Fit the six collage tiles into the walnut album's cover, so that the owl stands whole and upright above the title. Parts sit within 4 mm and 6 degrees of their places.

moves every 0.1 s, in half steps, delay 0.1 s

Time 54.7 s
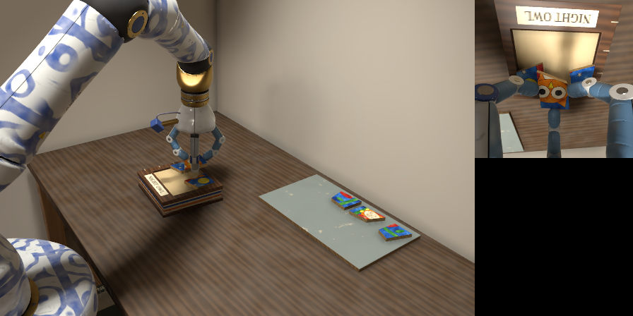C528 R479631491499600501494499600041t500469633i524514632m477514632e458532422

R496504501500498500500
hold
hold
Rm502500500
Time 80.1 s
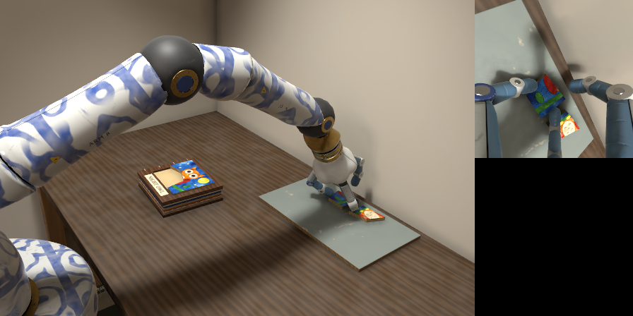C528 R561641476539587531588475459049t500466638i527516639m473518639e477552416

R447498470t500502499i499499499m501497499
R441500467t500502498i499499498m502497498
R443500469i498499498m503497497
R453502473t500503498i498499498
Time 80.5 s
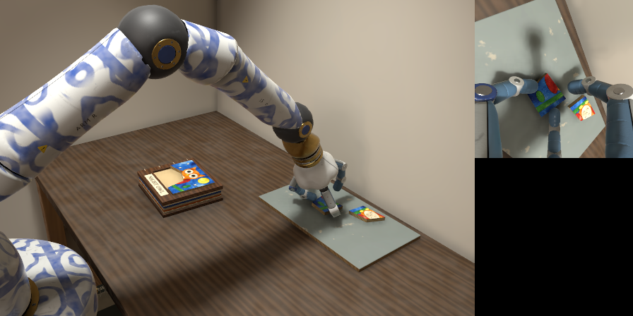C528 R549641470540586531588475459047t500467637i526515637m473517638e472541413

R465502481t500502499
R482500490t500501500i501500500m501499500
Ri502501502m499500502
R500500500t500499502i502501503m498501503
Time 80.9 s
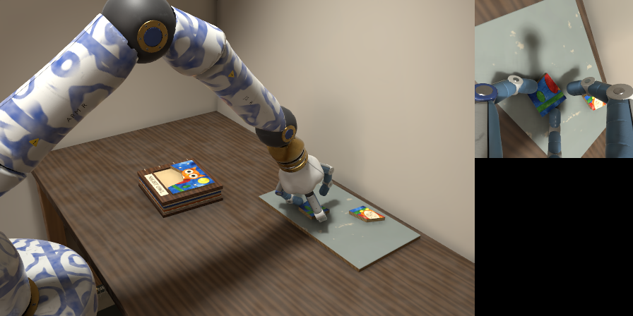C528 R543641467539586531588475459047t500467637i525514636m473518637e468535411

Rt500497503i503502504m498501504
Rt500496504i502502504m498501504
Rt500498503m498501504
hold
Rt500498502i501500501m498500501
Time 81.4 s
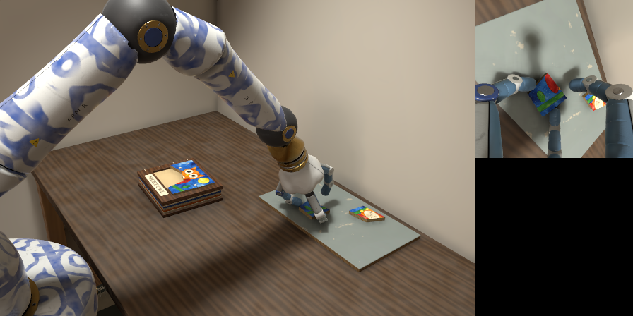C528 R543641467539587531588475459054t500463641i528517641m470519642e468535411

hold
hold
R500500500
R500498500t500497501m498501500
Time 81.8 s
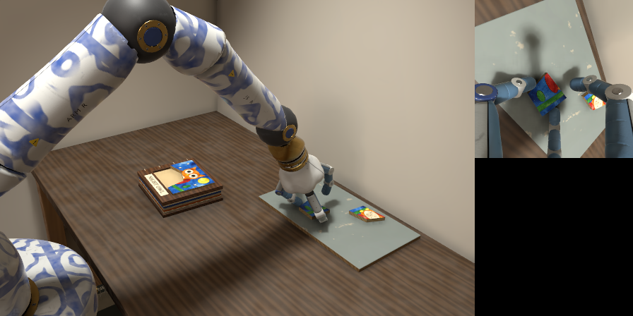C528 R543641467539587531588475459055t500463643i529517642m469519643e468535411

R500494500
R500492500t500497500m500500499
R500488500t500499500i502501500m500500499
R500484500i504502500m499500499
